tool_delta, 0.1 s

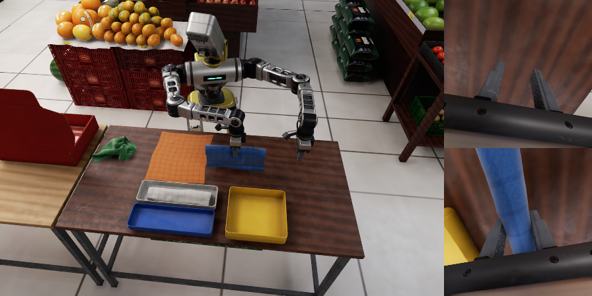R 65 1036 971, 0 100 0, 9 0 100, 35. L 358 1017 933, 0 100 0, 9 0 100, 40. Base. Camera 1159, 0 72 69, 100 0 0

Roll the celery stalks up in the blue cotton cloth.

R510499490499500500493 L500500500 B500500500
